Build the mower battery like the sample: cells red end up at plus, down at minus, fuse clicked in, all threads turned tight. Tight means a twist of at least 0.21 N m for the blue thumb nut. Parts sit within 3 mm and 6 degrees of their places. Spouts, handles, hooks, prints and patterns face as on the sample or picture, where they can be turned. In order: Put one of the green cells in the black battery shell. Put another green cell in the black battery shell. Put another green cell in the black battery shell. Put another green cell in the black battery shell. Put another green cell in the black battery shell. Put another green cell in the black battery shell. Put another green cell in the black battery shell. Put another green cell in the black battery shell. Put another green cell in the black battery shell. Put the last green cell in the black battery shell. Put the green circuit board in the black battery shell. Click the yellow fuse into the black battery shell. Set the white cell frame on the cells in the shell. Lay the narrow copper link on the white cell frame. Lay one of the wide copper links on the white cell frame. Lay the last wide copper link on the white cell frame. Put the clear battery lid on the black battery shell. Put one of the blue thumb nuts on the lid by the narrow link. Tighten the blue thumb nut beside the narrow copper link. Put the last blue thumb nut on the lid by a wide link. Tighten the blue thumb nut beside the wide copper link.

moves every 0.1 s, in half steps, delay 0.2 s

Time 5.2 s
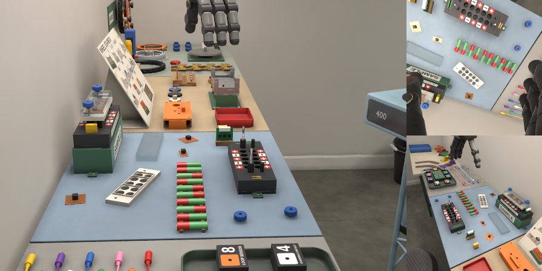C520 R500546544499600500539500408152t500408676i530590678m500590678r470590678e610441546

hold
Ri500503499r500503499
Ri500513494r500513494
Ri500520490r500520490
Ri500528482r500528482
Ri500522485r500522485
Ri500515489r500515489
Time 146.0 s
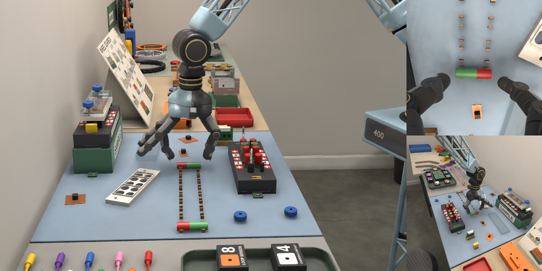C520 R490628561497600500400497495074t500450676i530623659m500548678r470625657e571477581

R502526500500498500500
R502522500
R500516500t500502500i500502498m500498500
R500508500t500505500m500495500
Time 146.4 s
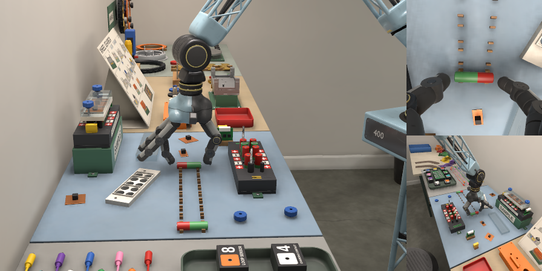C520 R490633561497600500400497495074t500450676i530623659m500548678r470625657e569479581

hold
Rt500505500m500495500
Rt500505500m500495500
Rt500505500m500495500
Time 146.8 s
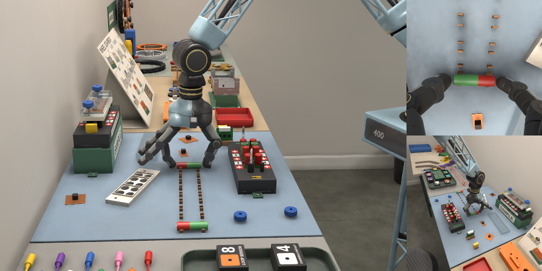C520 R490635562497600500400497495069t500452676i530622659m500544678r470625657e567480581

Rt500505500m500495500
Rt500502499i500502498m500497499
Rt500504499i500499500m500494498r500497502
Ri500496503r500494505
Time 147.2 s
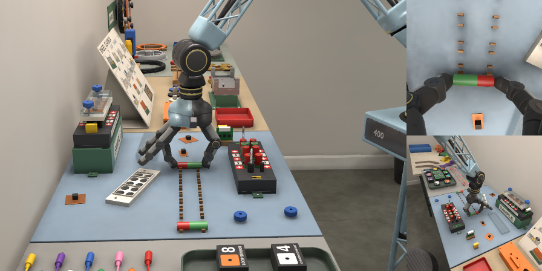C520 R490634562497600500400497495062t500455676i530622659m500541679r470625657e567480581

Rt500505499i500496504m500494499r500493506
R500490498i500498502r500492506
R502476498i500499500r500492506
R507446494i500499501
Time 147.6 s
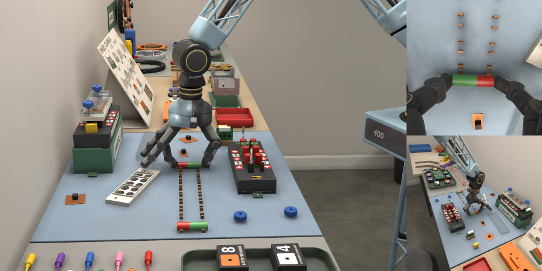C520 R490635561497600500400497495061t500455676i530616665m500540678r470619662e567480581

R516420490i500497502r500494504
R529398483t500504500i500495503r500495503e574446483
R543390472i500498501r500495503e587440476
R559396462i500503498r500496502
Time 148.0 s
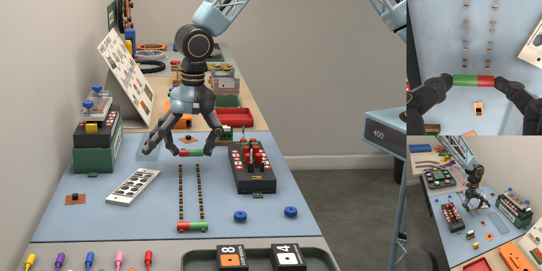C520 R492623560496600500400496495061t500456676i530614666m500540678r470611668e574475579

R575408450
R589430441
R598452434500502498500
R603482431
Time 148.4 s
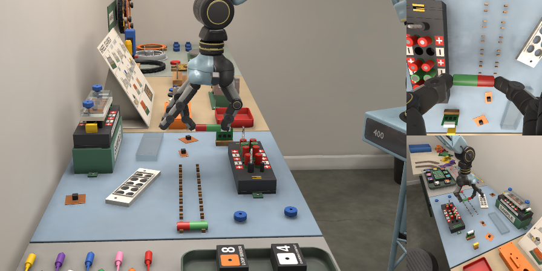C520 R504603552496600500400496494061t500456676i530612668m500540678r470606670e592462572

R603506431
R600538436
R591562440
R573586450e468508503
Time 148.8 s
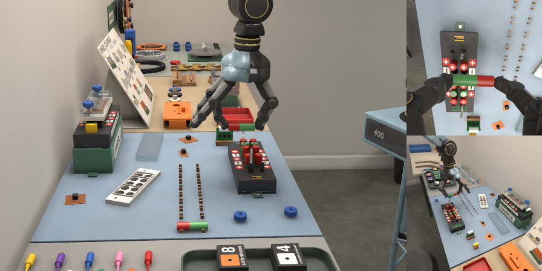C520 R524600538496600501400496495061t500456676i530614666m500540678r470606671e610454559

R555594463
R536588477
R522570487
R511542493
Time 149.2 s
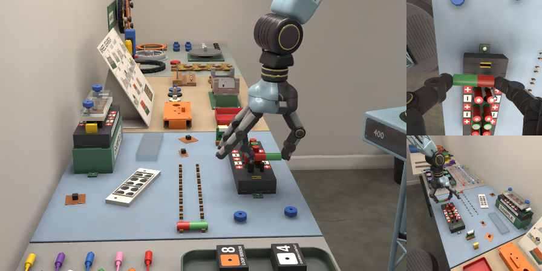C520 R538617529496600500400497495061t500456676i530614666m500540678r470606671e606455557

R503520497t500503500m500495500
R500506500t500501500m500498500
Rt500499500m500501500
hold
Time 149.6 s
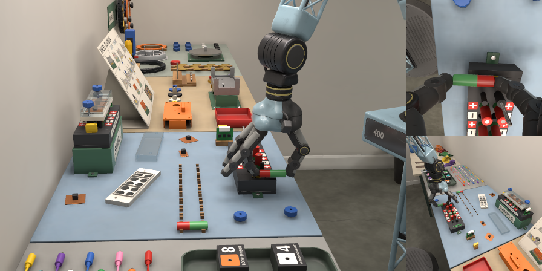C520 R540625528497600500400497495062t500456676i530614666m500540678r470606671e596458557

Rt500499500m500501500
Rt500499500m500501500
Rt500497500m500503500
Rt500496500
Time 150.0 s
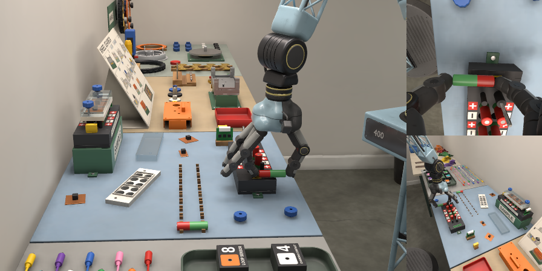C520 R540625528497600500400497495064t500454676i530614666m500542678r470606671e596458557

Rt500497500
Rt500499500i500505496m500502500r500509494
R500498500i500507495r500513491
R500490500t500501500i500509493r500513491
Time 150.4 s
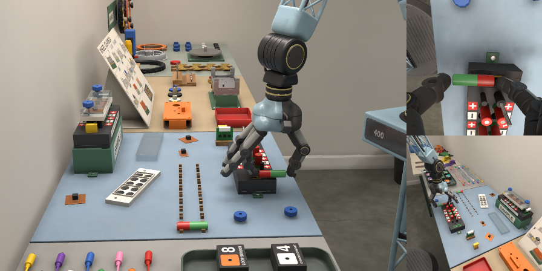C520 R540625528497600500400497495069t500451676i530614666m500544678r470606670e596458557

R502480500500496500500t500502500i500508493m500498500r500513490
R504472499500482500500t500505500m500494500
R506474501500466500500t500508500m500491500r500505496
R506482501500446500500t500511500m500489500
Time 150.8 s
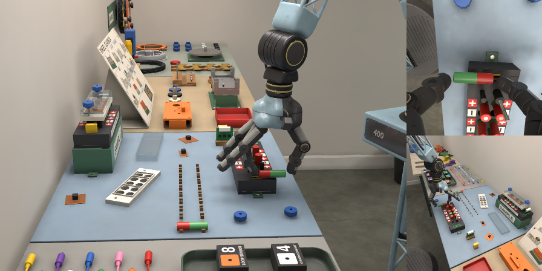C520 R540623528496600500400496493069t500452676i530622659m500544678r470621659e598457557

R509494502500434498500t500512500m500488500e507502529
R511500502500426498500t500512500m500488500e500506535
R511502502500426500500t500512500m500488500e497506533
R510500500500426500500t500512500m500495500
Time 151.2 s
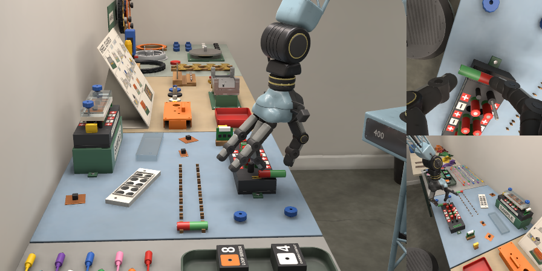C520 R542620528497600499410497456046t500463676i530622659m500532678r470625657e603456560

R508498500500426500500t500506500m500495500
R509500502500426500500t500502500m500499500
R511500502500426500500t500503499i500501499m500493499r500497502
R510500500500428500500t500502500i500502498m500499500r500501500e496512546
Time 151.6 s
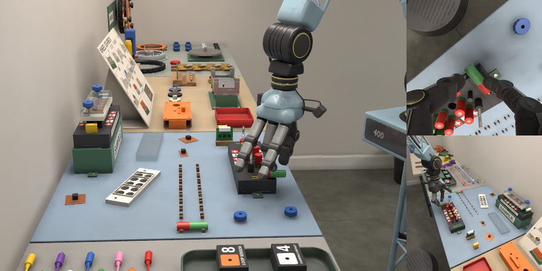C520 R544620528498600498444497417026t500474676i530622659m500523678r470625657e603457566

R509500502498430500500t500503499i500501499m500496499r500499501e496514552
R507500503496444499500t500501500i500503497m500501500r500502499
R506500501496460499500i500504496
R502500500498478500500i500504496
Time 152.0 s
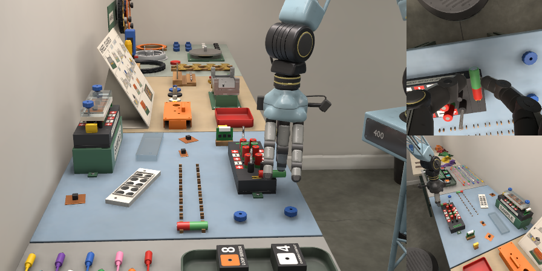C520 R546620528498600497491496400021t500476676i530622660m500520678r470624657e602459575

R502500500498492500500i500504496
hold
Ri500503497
hold
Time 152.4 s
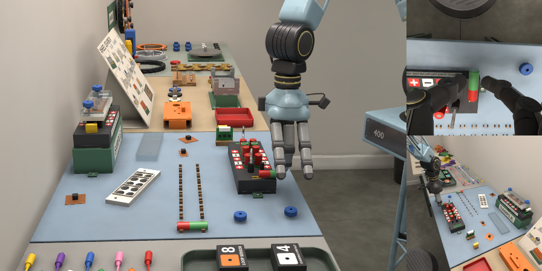C520 R546620528499600494505495400022t500476676i530622660m500521678r470625657e602461580

R500502500
R500508500
R502514500i500503497
R502520500
R502522500
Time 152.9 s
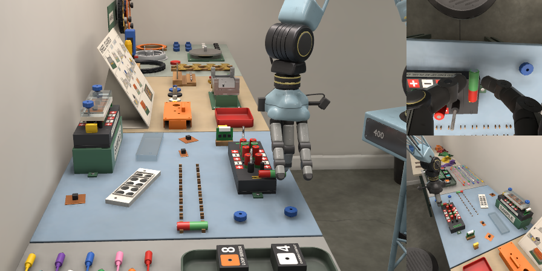C520 R546620528499600494504494400022t500476676i530621660m500521678r470625657e601461580

R500524500i500503497
R500520498
R500514500i500503497
R500506500i500503497
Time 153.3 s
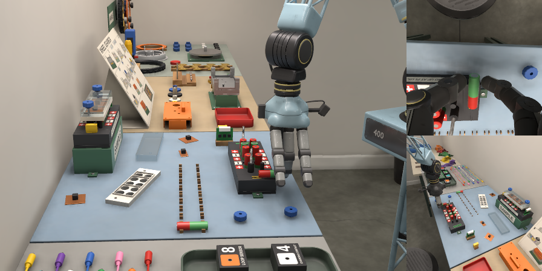C520 R547625528499600494504494400022t500476676i530620661m500521678r470625657e597463580

R500502500i500503497
Ri500503497
Ri500503497
Rt500503500i500508493m500497500
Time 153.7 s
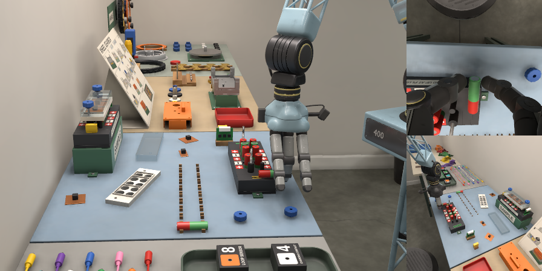C520 R547627528499600494504494400022t500476676i530617663m500521678r470625657e595463580

Rt500505500m500496500
hold
Rt500505500m500496500
Rt500501500m500498500
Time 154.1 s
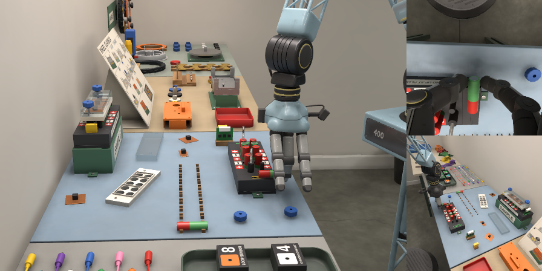C520 R546627528499600494504494400017t500479676i530620661m500519678r470625657e595463579

Ri500501499m500497499r500498502
R500498500t500500499i500499500r500497503
R500492500t500502499m500496498r500496503
R498484500t500503499m500496499r500497503
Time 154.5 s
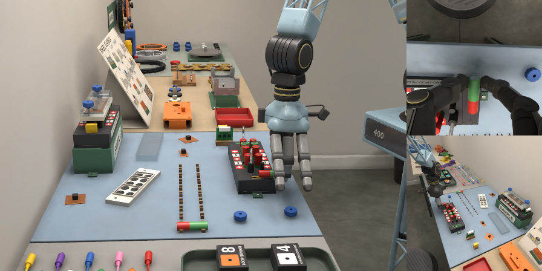C520 R547627528499600494504494400016t500479676i530621660m500518678r470624658e595463579

R498474500
R498466500500500502500i500504497r500496503
R496458501501500504500r500498502
R492456500500500508500
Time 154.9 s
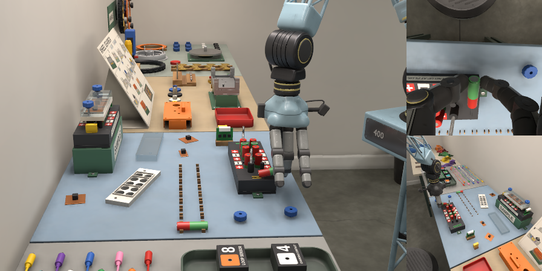C520 R546623528499600494504494400015t500480676i530615665m500518678r470621661e598462580

R487454499498500511500r500498501
R484458500499500513500r500501499
R477464499499500513500e547484481
R477474499501500512500r500499501e530490487
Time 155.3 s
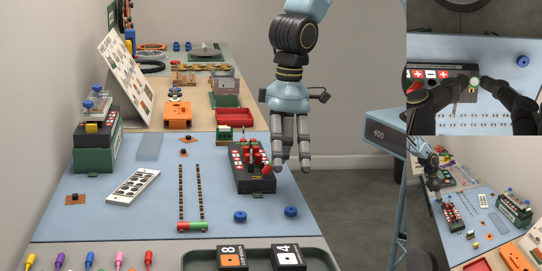C520 R544614528493600494505495400015t500480676i530620662m500518678r470617663e609458576

R479482499500500508500e519494492
R487488499e509496494
R494496499498500502500r500499500e505498497
Re502498500
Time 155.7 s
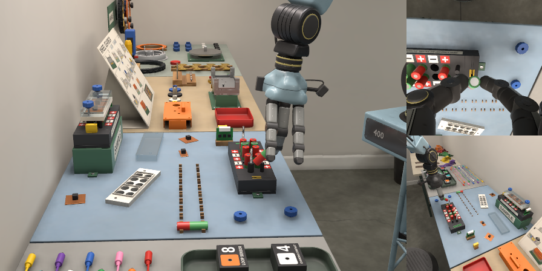C520 R540609528486599494505495400015t500480676i530620662m500518678r470617664e616455573

hold
hold
R503496505501512496500t500503499m500494498
R503492512500524490500t500506498i500497502m500491496r500495504
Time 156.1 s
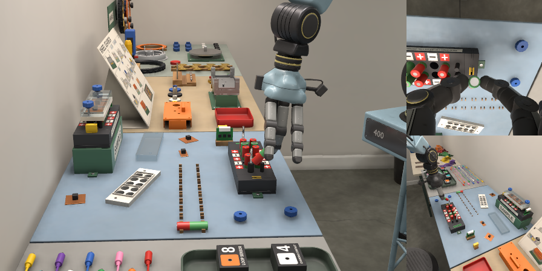C520 R539609528485599494505494400015t500480676i530620662m500518678r470616664e616455573

R501486522497542480500i500494505m500490496r500493505
R498484535496558472500i500492506m500491497r500492505
R492486545492570467500i500492506r500492505
R486488546488574466500i500493505r500492505e465524555
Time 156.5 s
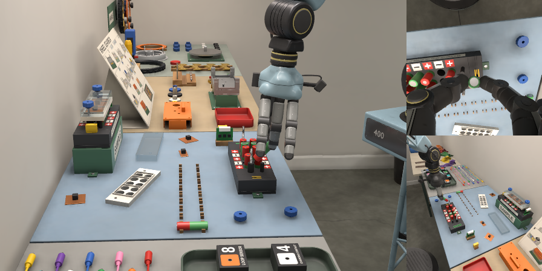C520 R540607531493600495484494401014t500480676i530616664m500517678r470612667e616455573

R480490548484576467500t500506498i500495503r500492505e467530569
R477492550479576470500i500497502r500492504e473532572
R474496547475576473500i500497502r500492504e484532571
R472498546472574476500i500496502r500494503e492532574
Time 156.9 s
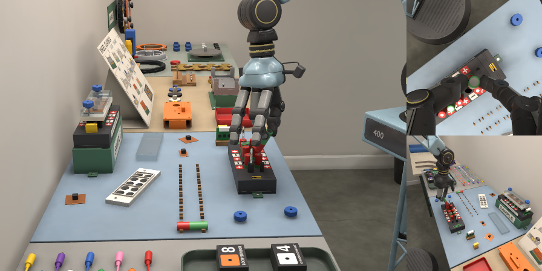C520 R537604540511598484436495423014t500480676i530608670m500517678r470602673e610459583

R468500540469574480500i500498501r500496502e503534575
R467504534470572486500e508534572
R471516525473560490500i500497501
R475526514480544494500
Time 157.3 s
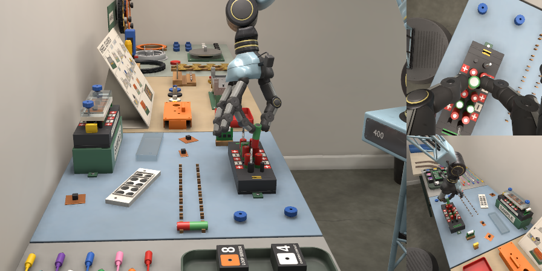C520 R531604548511590458406497467014t500480676i530604672m500517678r470596676e608465597

R485536506487526499500
R494540501i500495502
R500534500i500495503
R500524500500500500500i500494502
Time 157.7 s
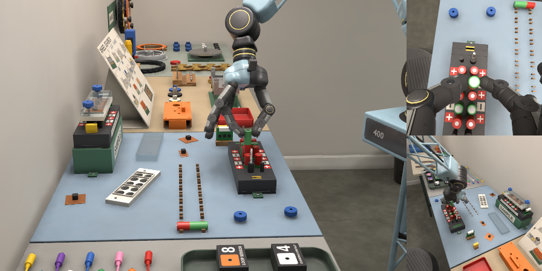C520 R527609551502584445400498494014t500480676i530601673m500517678r470595676e608472609

R502512500
R502504500
hold
hold
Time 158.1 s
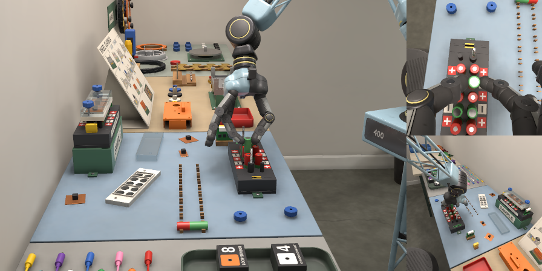C520 R527614551501583445400498494014t500480676i530594676m500517678r470595676e605475612

R500500500498500502500
R500500500495500503500
R500504502491500504500
R500506502488500503500
R500510500
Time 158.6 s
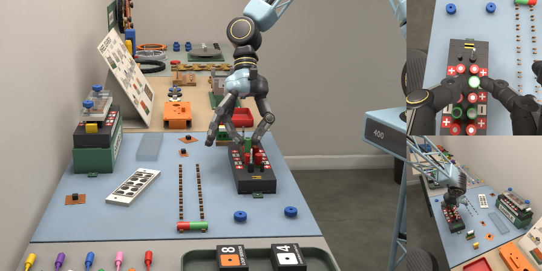C520 R527614551500582443400496494014t500480676i530594676m500517678r470595676e606476613

R500512500
R500510498
R500508500
hold
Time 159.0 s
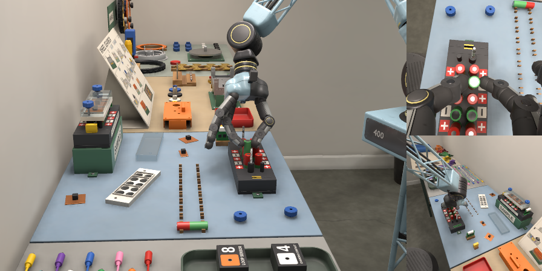C520 R527616551499580440400495495014t500480676i530594676m500517678r470595676e606480619

hold
hold
R500506500
R500514500
R500520500
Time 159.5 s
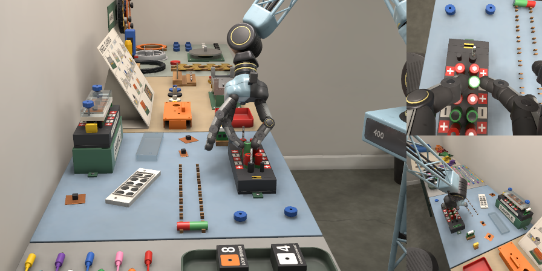C520 R527617551499580440400495495014t500480676i530594676m500517678r470595676e605480619

R500520500t500505499m500493498
Rt500502499m500498499
R500504500t500499500m500501500
hold
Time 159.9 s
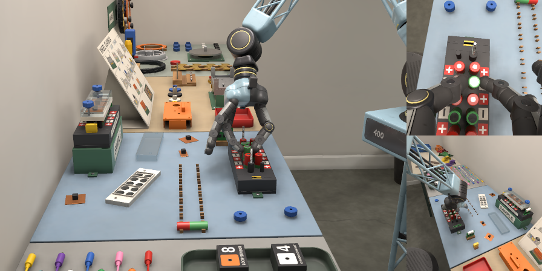C520 R527620551499580440400495495014t500480676i530594676m500517678r470595676e603482621

Rt500499500
Rt500499500m500501500
Rt500498500i500504498m500502500r500504498
Rt500498500
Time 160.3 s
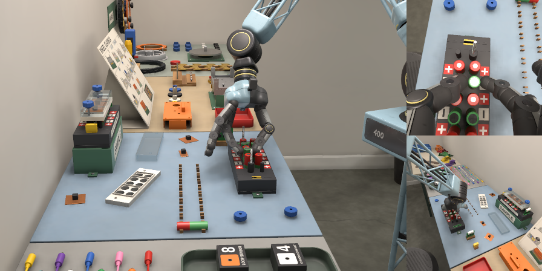C520 R527621551499580440400495495017t500479676i530594676m500519678r470595676e603483621

Ri500508496r500508496
Ri500517491r500515492
R500496500i500516491r500516490
R500484500i500519488r500516489
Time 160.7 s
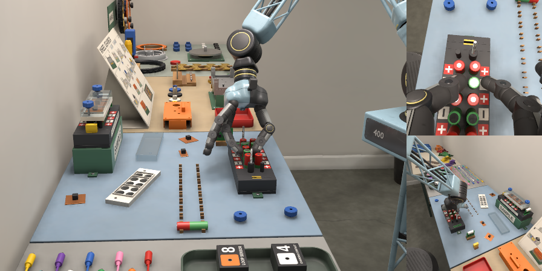C520 R527621551499580440400495495021t500477676i530600673m500521678r470601673e603482621

R500470498r500514490
R495464489504500501500i500510493
R490464476508500500500i500504496r500506495
R476458450515500501500
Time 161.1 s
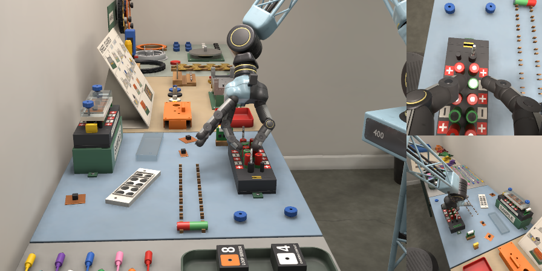C520 R527617551499580440400495495021t500477676i530621660m500521678r470620661e605481619

R467452430518500500500t500499500i500503497m500501500e483448409
R461458421521502501500t500496500m500505500r500501499e476456411
R463472420519502502500t500492500i500505496m500508500e471468416
R461480421519500502500t500489500i500505496m500511500e465476420
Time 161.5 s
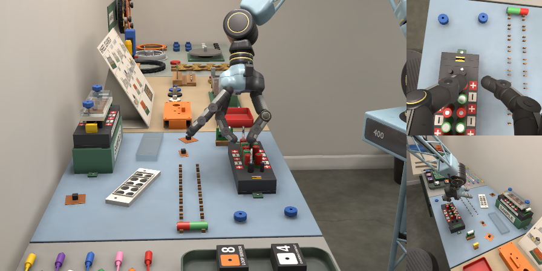C520 R522608540499586449400495494022t500476676i530621661m500521678r470624658e604472606

R458486413521500501500t500488500i500503497m500512500e454490435
R454492406523502501500t500488500m500512500e443502449
R453502404521502501500t500488500m500512500e431516458
R453510404521502501500t500488500i500503497m500512500e423524458
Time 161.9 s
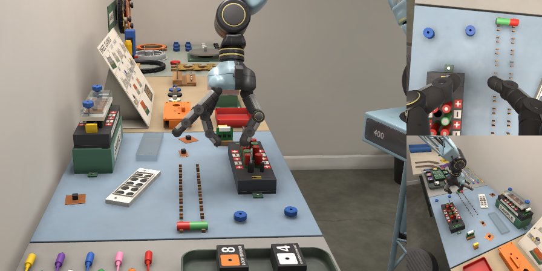C520 R514605524498592462400496494045t500465676i530624658m500533678r470624657e596467590

R456516407521500501500t500489500m500510500e417530460
R457524411521500501500e411538459
R457532413521502501500e406548458
R458544415523502503500e399560453
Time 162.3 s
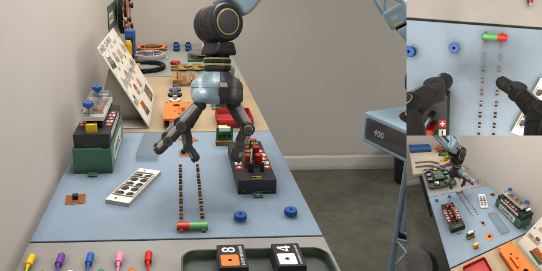C520 R504607505498597475400497494070t500453676i530622659m500546678r470624657e581471582

R461558419525502502500e393570447
R465570430523502503500e402568438
R473576445519500502500e422556430
R484564467515500503500
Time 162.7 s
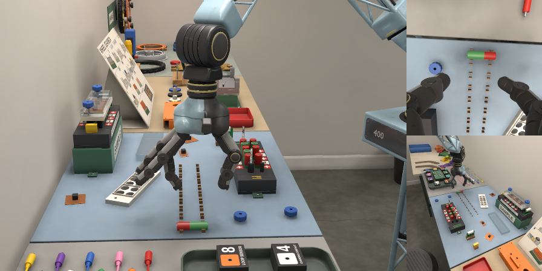C520 R496617489498600491400497495075t500450676i530622659m500548678r470624657e560483573

R494544485e479514452
R499522496e496500472
hold
R498500500500500500500
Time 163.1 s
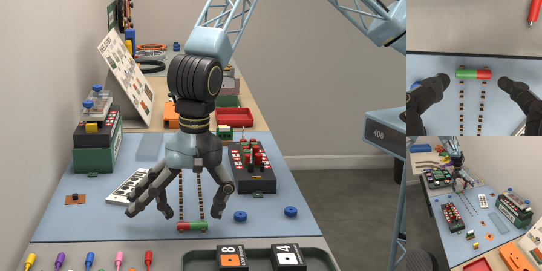C520 R493628482497600500400497495075t500450676i530622659m500548678r470624657e549492561

R500498502
hold
hold
R500502500
R500508500
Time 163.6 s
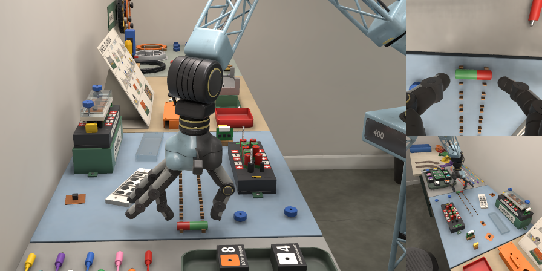C520 R493629483497600500400497495075t500450676i530622659m500548678r470624657e549491559

R500514500500502500500
R500522502
R500526502
R502524502
